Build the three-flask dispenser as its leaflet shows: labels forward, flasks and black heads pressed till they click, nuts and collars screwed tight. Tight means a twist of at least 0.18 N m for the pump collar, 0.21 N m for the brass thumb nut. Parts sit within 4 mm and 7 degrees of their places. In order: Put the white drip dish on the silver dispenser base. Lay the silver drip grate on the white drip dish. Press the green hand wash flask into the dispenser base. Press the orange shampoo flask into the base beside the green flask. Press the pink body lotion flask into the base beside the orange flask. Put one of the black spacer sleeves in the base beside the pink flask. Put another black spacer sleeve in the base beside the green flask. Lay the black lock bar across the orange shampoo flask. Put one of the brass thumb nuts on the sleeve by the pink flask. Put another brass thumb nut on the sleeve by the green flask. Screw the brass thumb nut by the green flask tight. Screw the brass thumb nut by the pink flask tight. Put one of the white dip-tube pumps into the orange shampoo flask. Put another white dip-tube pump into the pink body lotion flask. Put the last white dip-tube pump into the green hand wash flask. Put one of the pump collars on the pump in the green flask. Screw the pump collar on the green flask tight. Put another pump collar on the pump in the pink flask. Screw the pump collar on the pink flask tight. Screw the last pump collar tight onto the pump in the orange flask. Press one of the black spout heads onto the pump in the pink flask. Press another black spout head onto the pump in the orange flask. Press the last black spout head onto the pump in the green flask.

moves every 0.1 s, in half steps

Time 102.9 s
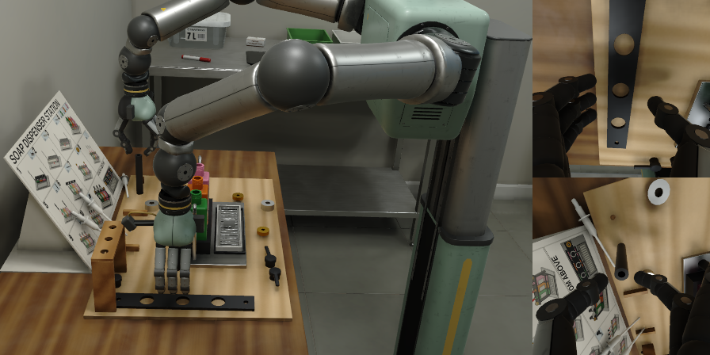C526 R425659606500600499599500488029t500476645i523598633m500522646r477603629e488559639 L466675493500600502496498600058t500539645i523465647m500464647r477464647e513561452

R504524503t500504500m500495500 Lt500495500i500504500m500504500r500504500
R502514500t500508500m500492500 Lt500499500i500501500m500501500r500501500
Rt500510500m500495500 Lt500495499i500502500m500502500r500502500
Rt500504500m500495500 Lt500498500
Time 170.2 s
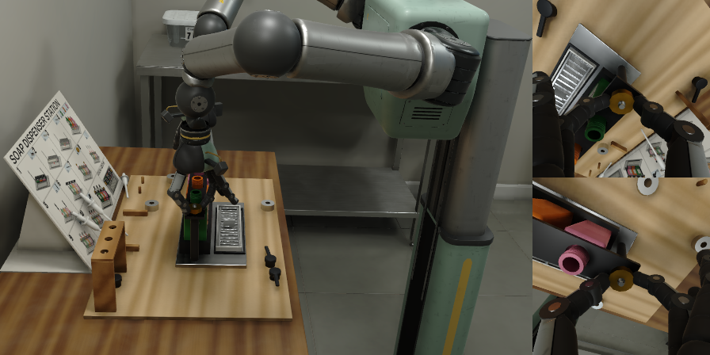C526 R466654590500600500445500583022t500479644i523585642m500519646r477585642e495536643 L472655529501600502421502439023t500522644i523416643m500481646r477415642e504554469

R502498500500524500500i500493504r500493504e492526513 L504496501500524500500
R502498500500564500500e487556535 L502496500500566500500
R502498500500592500500 L502496500500596500500
R502498500500602500500 L502496500500606502500
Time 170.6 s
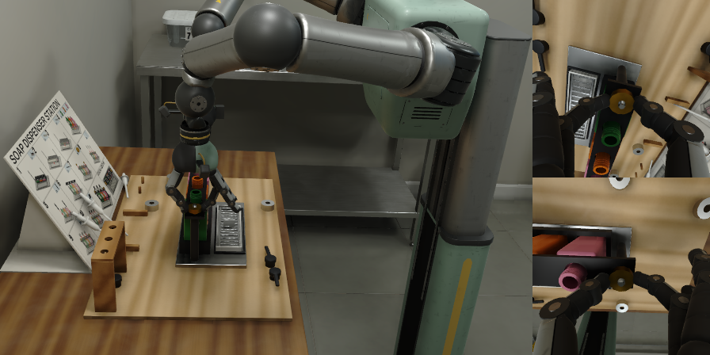C526 R466654590500600500492500600022t500479644i523579645m500519646r477579645e493544648 L472655529502600501401502486023t500522644i523416643m500481646r477415642e504552469

R502498500500602500500 L502496500502608502500e500476512
R502498500500602500500 L502496500500606500500
R502498500500580500500 L502496500500606500500
R502498500500538500500 L502496502500608500500
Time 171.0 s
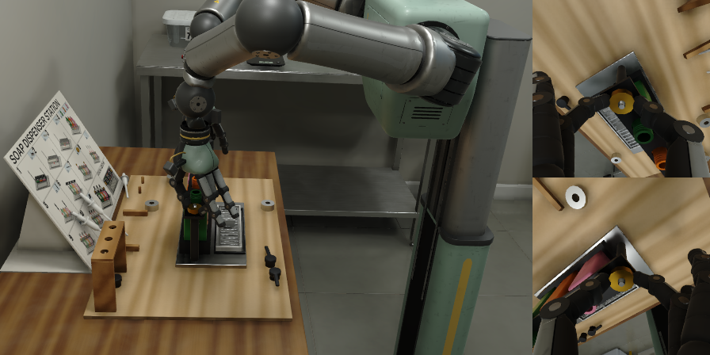C526 R466654590500600499553500585022t500479644i523579645m500519646r477579645e493549651 L472656529502600501421500562023t500522644i523416643m500481646r477415642e504547472

L502496500500608500500e500478516
L502496500502606500500
R502498500500500502500 L502496500502608500500
L504496501500606502500e499494506
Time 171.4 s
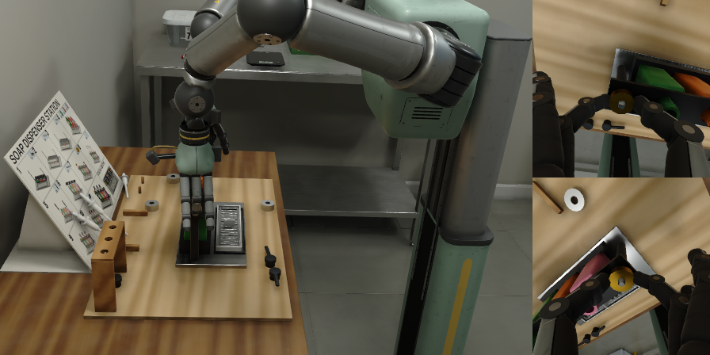C526 R466654590499600500554501584022t500479644i523579645m500519646r477579645e493549651 L472656529502600502490499599023t500522644i523416643m500481646r477415642e505543474

L504496501500606502500
L504496501500606500500e500500500
L504494501500584500500t500492498i500498499m500511497r500498499e498508498
L504494501500542500500t500501500i500499500m500501500r500499500
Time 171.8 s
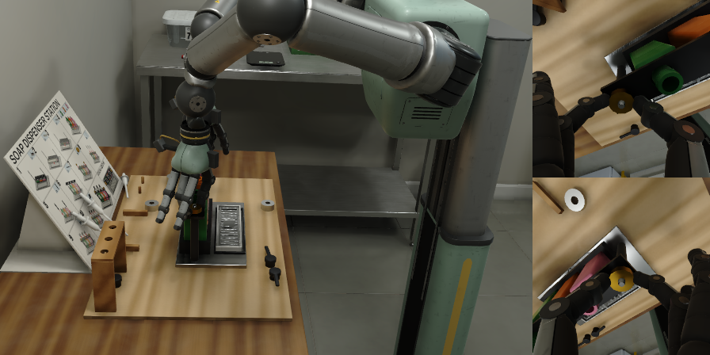C526 R466654590499600500553501584022t500479644i523579645m500519646r477579645e493549651 L472655529501600501553498585024t500522644i523416643m500480646r477414642e505543474

L504494501500484500500m500500499
L504496501500426500500m500500499
L504498501500392500500t500501499i500501500m500500499
L502498498500382500500t500502500i500499500m500499500r500498499
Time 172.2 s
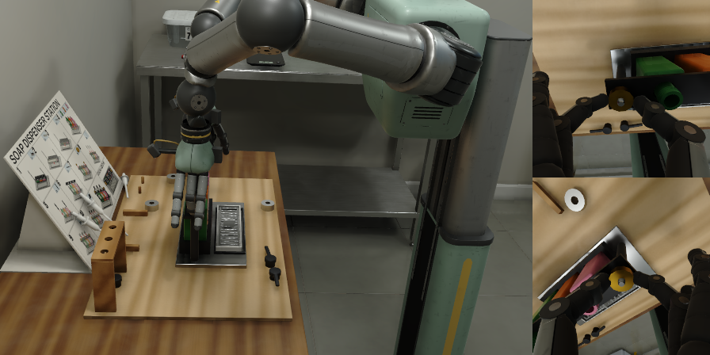C526 R466654590499600500553501584022t500479644i523579645m500519646r477579645e493549651 L472655529501600501499499600028t500523644i523416643m500478646r477415643e504546472

L502498500500382500500t500504500i500496498m500496500r500496497e497524492
L502498500500380500500t500504500
L502498500500380500500t500503500i500495497r500494496
L502498500500382500500i500493495r500490493e497522495
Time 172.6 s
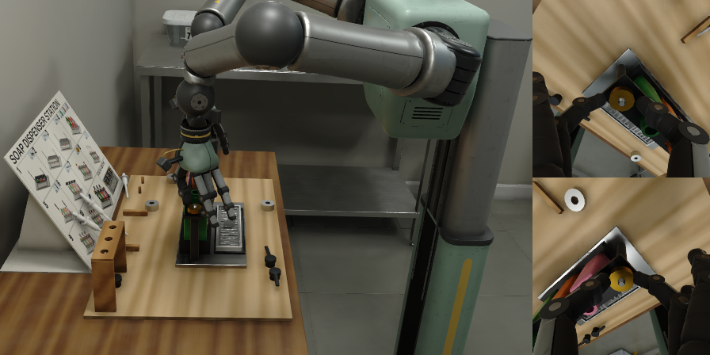C526 R466654590499600499553501584022t500479644i523579645m500519646r477579645e493549651 L472655529501600502421500561035t500527644i523411640m500475646r477410639e504552469

L504500501500380500500i500489491r500489492
L504500501500380500500t500500501i500491493e498514498
L502500500500382500500i500494495r500494495e497502508
L502500500498380500500r500496496
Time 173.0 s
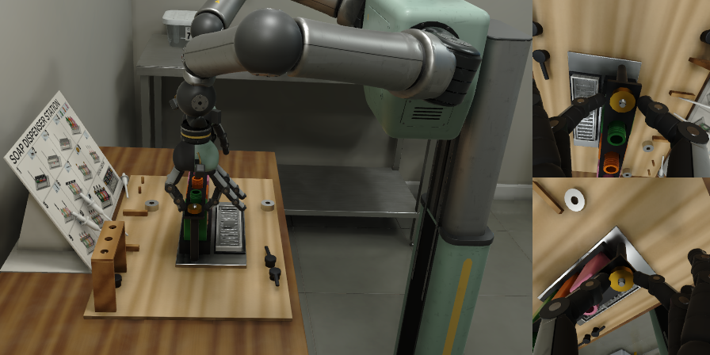C526 R466654590499600500553501584022t500479644i523579645m500519646r477579645e493549651 L472655529501600501403501477036t500528645i523404635m500474646r477400632e504554469

L502500500500380500500i500496497e497500506
L502502500500380500500r500497498e497498506
L502500500500408500500
L504500501500456500500i500496497
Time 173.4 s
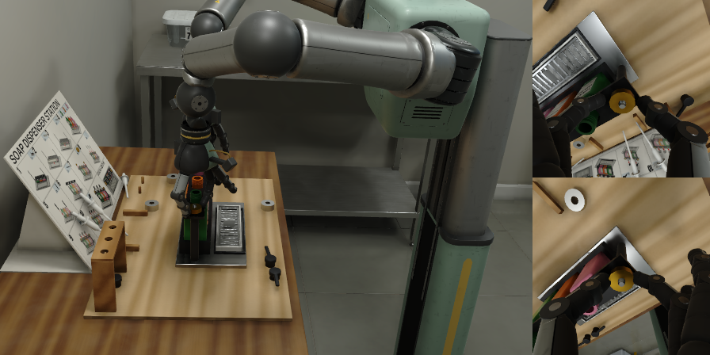C526 R466654590499600499553501585022t500479644i523579645m500519646r477579645e493549651 L472655529501600501444502417036t500527645i523402633m500474646r477398630e504555469

L504498499500488500500i500496496
hold
L502498500t500501500
Rt500522490m500467484 Lt500496500m500502501
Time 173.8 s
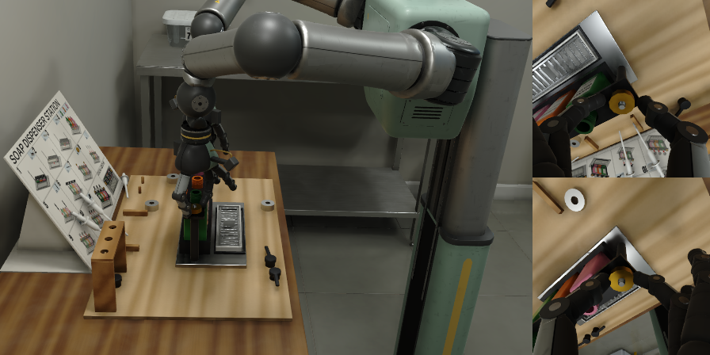C526 R466654590499600500553501585022t500479644i523579645m500519646r477579645e493549651 L472655529501600501446502416036t500528645i523398630m500474646r477397629e504555468

Rt500526487m500461478 L500500500t500494500i500499499m500504501
R502500500t500527487i500499500m500460478r500499500 Lm500504500
Lt500494500m500506500
Ri500499500 Lt500497499m500505499r500500501
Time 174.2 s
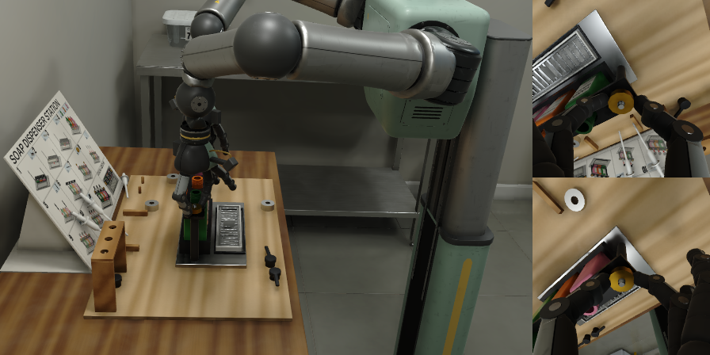C526 R466654590499600500553501585021t500480644i523578645m500519646r477578645e493549651 L472655529501600501446502416027t500523645i523398629m500478647r477397629e504555468

Lt500489496i500503503m500517494r500504504
R502498500500516500500 L502500500500512500500t500481492i500505505m500527487r500506505
R502498500500544500500 L502498500500532500500t500479491i500506505m500531485r500508506
R502500500500552500500 L502498502500548500500t500477489i500506505m500534482r500506505
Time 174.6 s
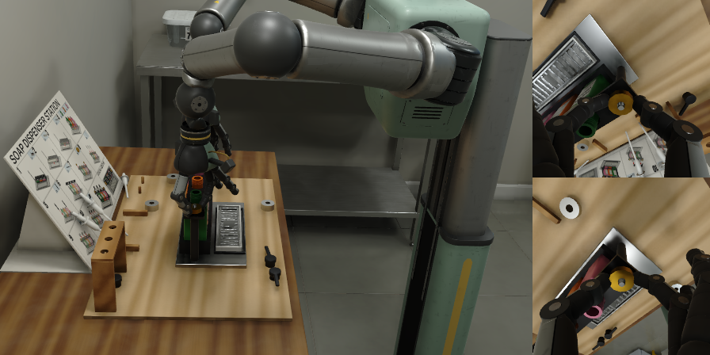C526 R466654590499600500569501572022t500480644i523578645m500519646r477578645e493550651 L472656529502600501434502425023t500521644i523403634m500481646r477404635e504555469

R502500500500538500500 L502498502500554500500t500475488i500506505m500537480r500507505
R502498500500522500500 L499496504502546500500t500473487i500507505m500538478r500507505e499488510
R502498500500512500500 L499496508502532500500i500507505r500507504
R502498500498506500500 L499496508502522502500r500507504
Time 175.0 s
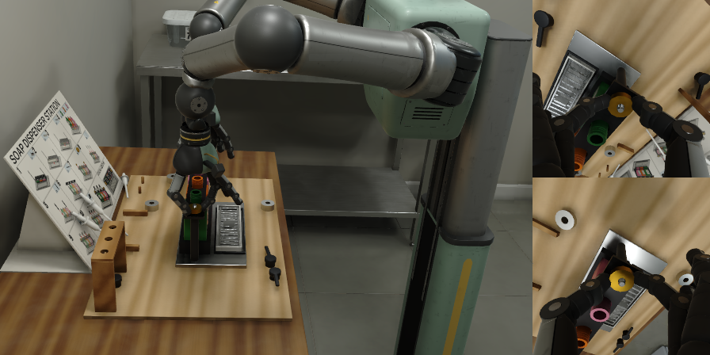C526 R466654590500600500579500562022t500480644i523578645m500519646r477578645e492552651 L472656528502600501415502447021t500520644i523410639m500482645r477412640e504553469

R502498500498504500500 L501496508500514502500i500505503r500506504
L501498506500508500500i500503502r500507504
hold
Li500502501m500537479r500501500
Li500501500r500501500
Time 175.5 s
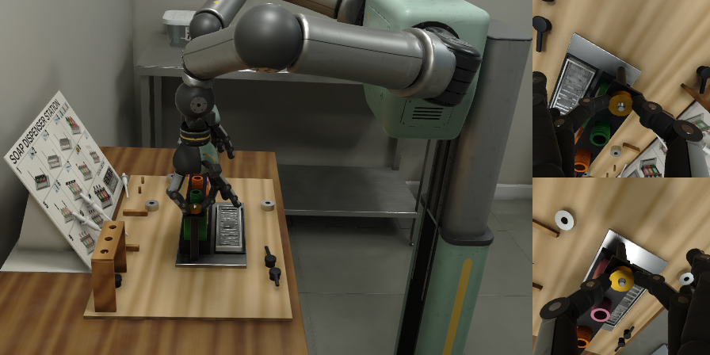C526 R466654590500600500579500561021t500480644i523578645m500519646r477578645e492552652 L472656528502600501413502452021t500520644i523415642m500482645r477419644e504552469

hold
R502500500500516502500 L501496504500516500500i500502501r500503501
R502500500500542502500 L501496504500542502500i500504502r500503501
R502498500500552500500 L501496504502550502500
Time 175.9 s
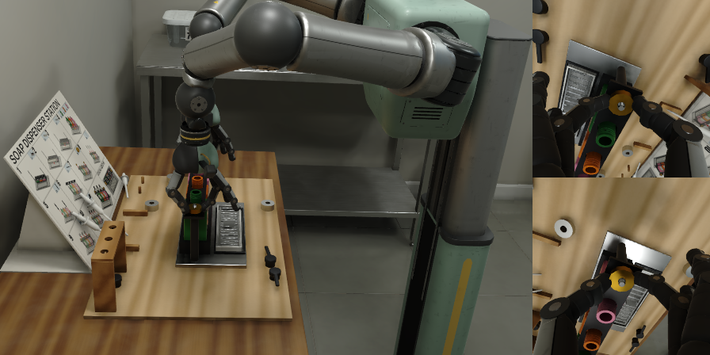C526 R466654590499600500589501545021t500480644i523578645m500519646r477578645e492553652 L472656529501600501405501469021t500520644i523417643m500482645r477422645e504552470

R502498500500538500500 L501496504502538500500
R502498500500522500500 L502498502500522500500i500503501
R502498500500512500500 L504498503500512500500
R502500500500508500500 L504496503500508500500i500503501
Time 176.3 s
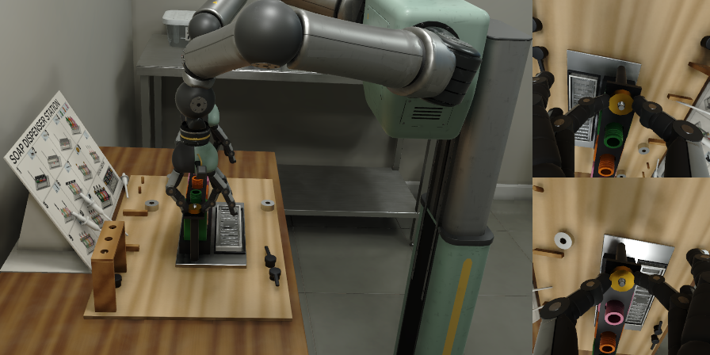C526 R466654590500600500595500531021t500480644i523578645m500519646r477578645e492554652 L472656529501600502401502483021t500520644i523421644m500482645r477422645e504551470

hold
hold
R502498500500530502500e499502496 L504498503500530500500
R502498500500554502500 L504498503500554500500
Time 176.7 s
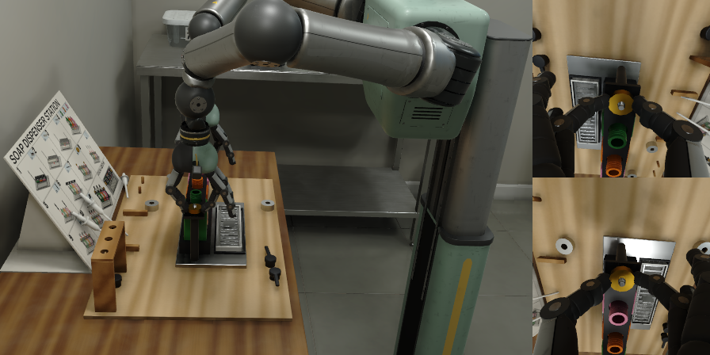C526 R466654590500600500599500516022t500480644i523578645m500519646r477578645e492554652 L472656529502600501400502498021t500520644i523422645m500481645r477422645e504550470

R502498500500546500500 L504496503500548500500
R502498500500528500500 L504496503500530500500e499490508
R502498498500518502500 L504498503500518500500
R502498498500510502500 L504496503500510500500
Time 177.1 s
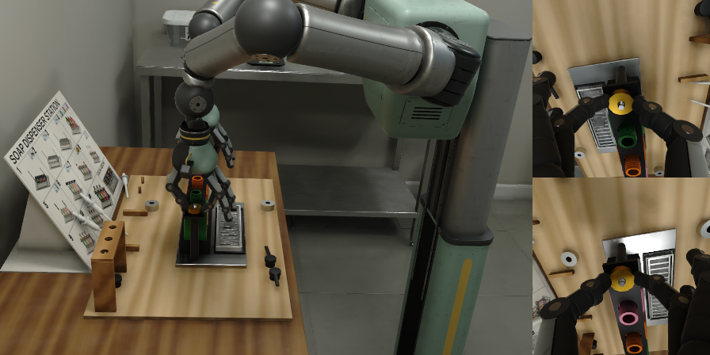C526 R466654590499600500600501497022t500480644i523578645m500519646r477578645e492556653 L472656529502600501402501517021t500520644i523422645m500481645r477422645e504548471

R502498498498506500500
hold
hold
Rt500514495m500477491
Rt500499500m500499500
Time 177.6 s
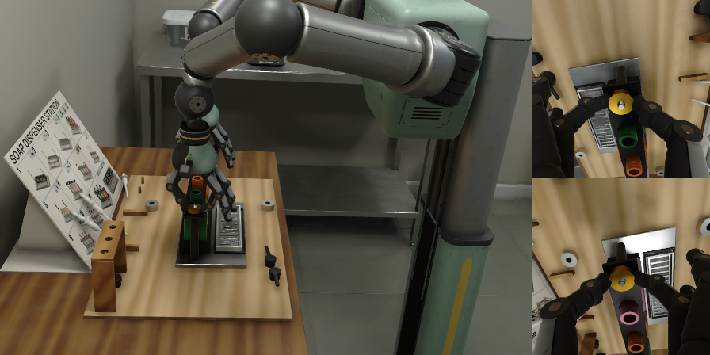C526 R466654590500600500600500496023t500480644i523578645m500520646r477578645e492556653 L472656529502600501402502518021t500520644i523422645m500481645r477422645e504548471

Rm500501500
hold
R502500500t500499500
Rm500499500
Rt500496500m500502500
hold
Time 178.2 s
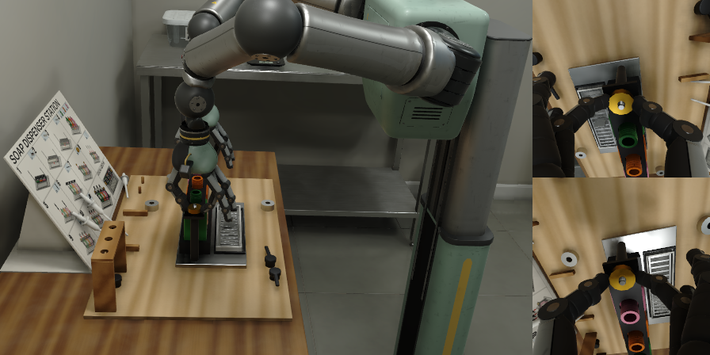C526 R466654589500600499600500495028t500477644i523578645m500523647r477578645e492556653 L472656529502600501402502518021t500520644i523422645m500481645r477422645e504548471

Rm500502499
Rt500499500
Rt500499500i500512494m500501500r500512494
Rt500498500i500517491r500514492
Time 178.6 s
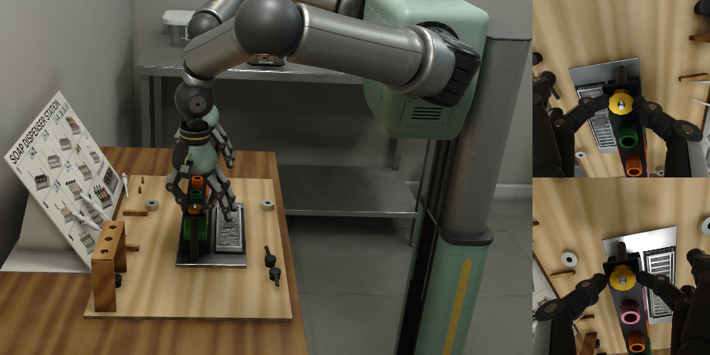C526 R466654589500600499600500495033t500475644i523581644m500525646r477581644e492556653 L472656529502600501402502518021t500520644i523422645m500481645r477422645e504548471

Ri500518488r500514492
Rr500513491
Rr500511492
Rt500503500i500508494m500497500r500508494 L504498501500514500500
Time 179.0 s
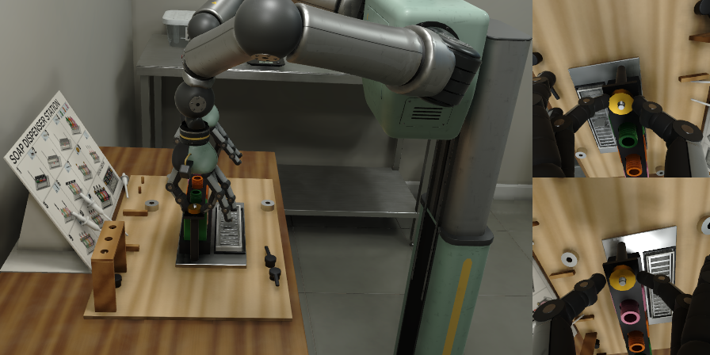C526 R466654589500600499600500495035t500473644i523595636m500526646r477599633e492556653 L472656529502600501402502518021t500520644i523422645m500481645r477422645e504548471

Rm500496500 L504498501500536500500
Rt500504500m500496500 L504496503500540500500
Rt500504500m500496500 L504496503500526500500
Rt500504501m500501500
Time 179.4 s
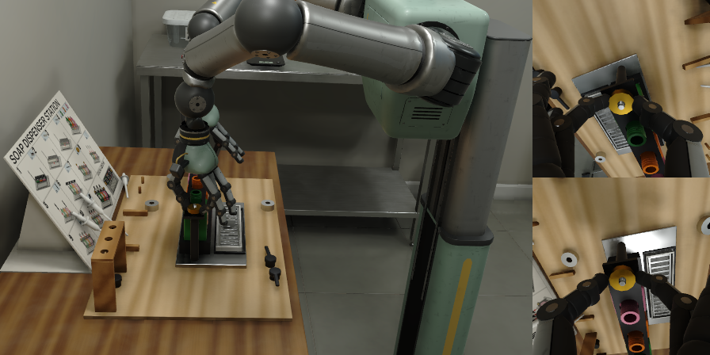C526 R466654590500600499600500495028t500477644i523601631m500523647r477602629e492556653 L472656529502600501408501539021t500520644i523422645m500481645r477422645e504547472

Rm500501500
R502498502500514500500t500503499i500501499m500492498e499500496
R504498503500542500500t500514494i500499501m500475490r500495504e499486490
R504498501500550500500t500523489i500495504m500462481r500494505
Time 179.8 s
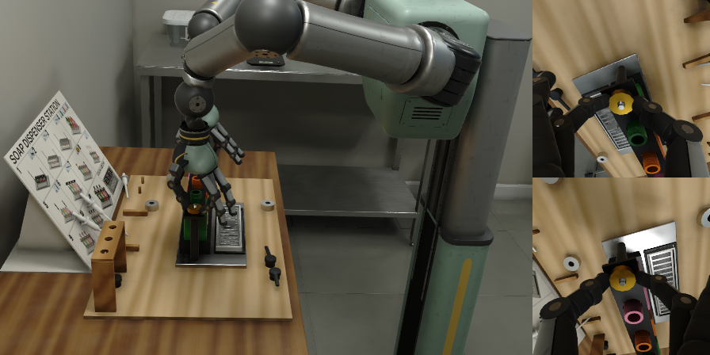C526 R466654590500600500598500481025t500479644i523601631m500522646r477601630e492554653 L472656529502600501408501540021t500520644i523422645m500481645r477422645e504547472

R504498501500536502500t500526487i500493506m500459477r500494505
R503498505502520500500t500527487i500493505m500460478r500494505
R503498505502512500500i500494505r500494505 L504496501500502502500
Ri500493504r500493505
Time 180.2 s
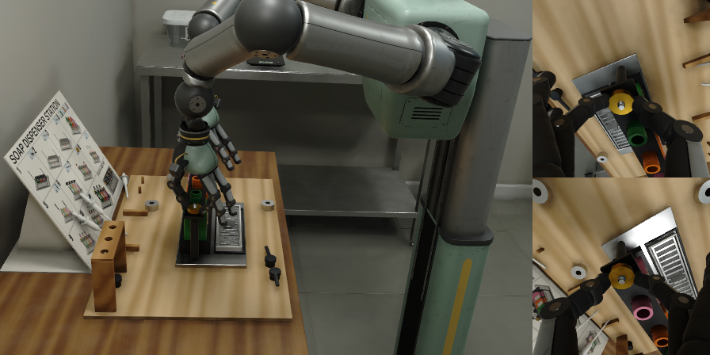C526 R465655589499600500593500463021t500480644i523593637m500519645r477594636e492555652 L472656529501600501408501540021t500520644i523422645m500482645r477422645e504547472

R505498507500502500500i500493504r500493504
Ri500494504r500493504
Ri500493504r500493504
Rr500493504
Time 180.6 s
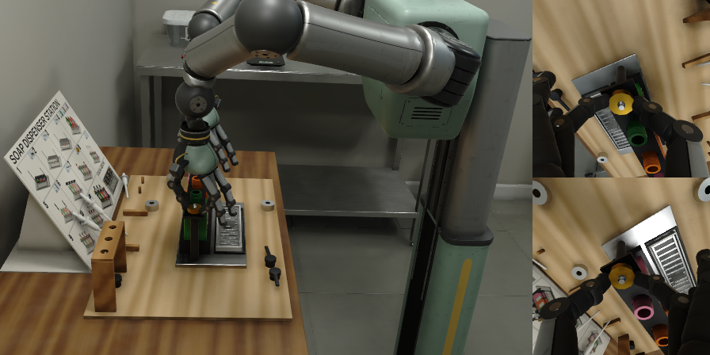C526 R465655589500600500592500462021t500480644i523585642m500519645r477586641e492555653 L472656529501600501408501540021t500520644i523422645m500482645r477422645e504547472

Rt500514495i500499500m500479492r500498501 Lt500486495m500521492
Rt500501500i500504498m500499500r500504498 Lt500499500m500501500
Rt500499500m500501500 Lt500501500m500499500
R505498505 L504498503
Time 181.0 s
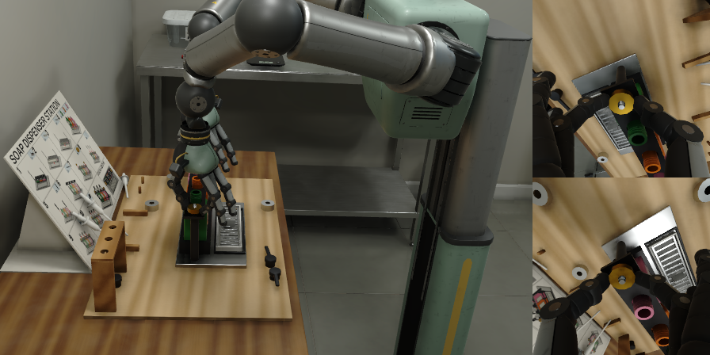C526 R465654589499600500592500462025t500478645i523586642m500521646r477586641e492555653 L472655529501600501408501540025t500522645i523422645m500480646r477422645e504547472

Rt500500499 Lt500500499
R502498500500500500500t500499499m500500499 Lt500500499m500500499
R502498500t500497500m500502500 Lt500503500m500497500
Rt500496500m500503500 Lt500503500m500496500
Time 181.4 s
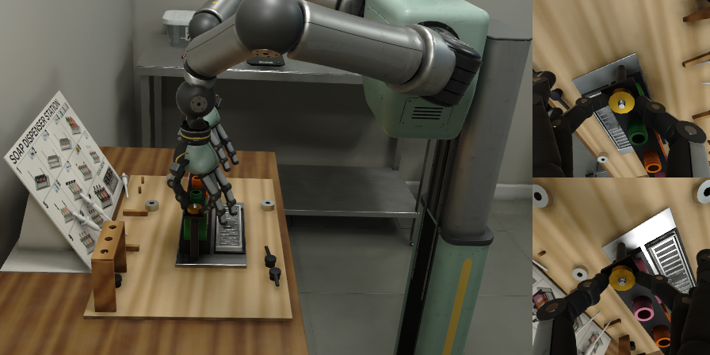C526 R466654590500600500592500461029t500476644i523586641m500523646r477587641e492555653 L472656529501600501409501541029t500524644i523422645m500478646r477422645e504547472

Rt500498500 Lm500497500
Rt500498500i500505496m500501500r500505496 Lt500502500i500490495r500490495
Ri500509493m500501500r500510493 Li500484491m500499500r500486492
Rt500498500i500511492r500512492 Li500484490m500499501r500486492
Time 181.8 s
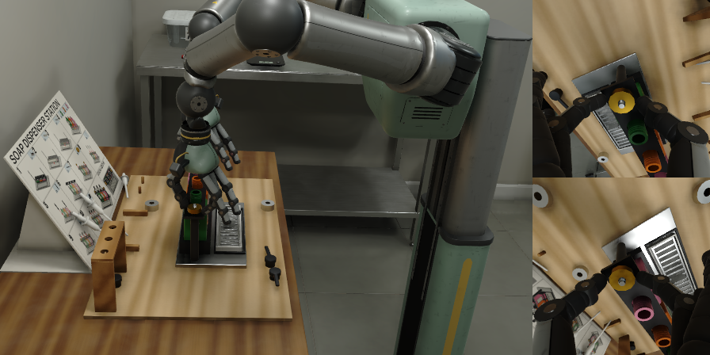C526 R466654590500600500592500462033t500474644i523592637m500525646r477594636e492555653 L472656529501600501409501541033t500526644i523411639m500476646r477412640e504547472

Rt500498501i500510492r500510493 Lt500501501i500486490m500499501r500487492
Ri500507494r500506495 Li500490493m500499501r500490493
Ri500505496 Li500493495r500492494
Rr500502498 Lt500497500m500503500r500496496
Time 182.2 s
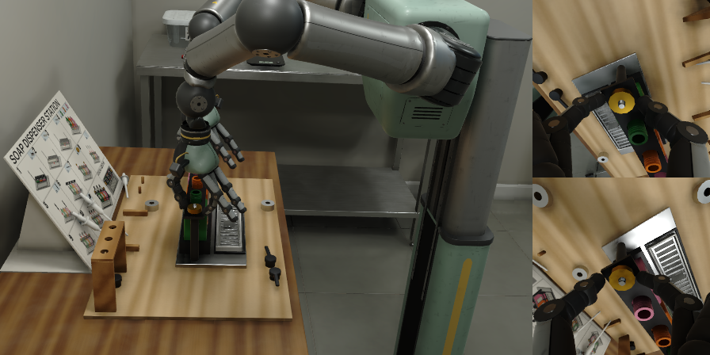C526 R466654590500600500592500462035t500472645i523601630m500525646r477602630e492555653 L472656529501600501409501541036t500527645i523398630m500474647r477401632e504547472

Ri500502499m500501501 Lt500494500i500499499m500506500r500496496
hold
Lt500494500m500505500
Lt500496499m500505498
Lt500486495i500501500m500521492r500498498
